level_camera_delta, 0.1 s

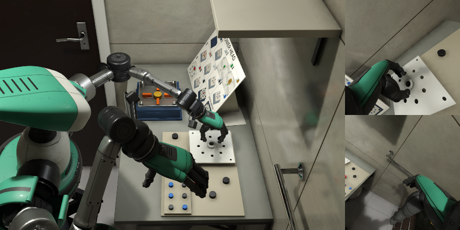R 8 669 491, 0 100 0, 100 0 1, 96, tips 15 -12 123, 21 106 124, 4 106 125, -13 107 122, -28 104 102. L 164 1082 1004, 2 100 1, -100 2 -1, 42, tips 15 -18 124, 23 -75 126, 7 -75 125, -10 -40 66, -21 -39 60. Base. Camera 1154, 1 69 72, 100 -1 0

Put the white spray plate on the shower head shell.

R500500500 L500503500500500500501t500500500m500500500r500500500l500500500 B500500500
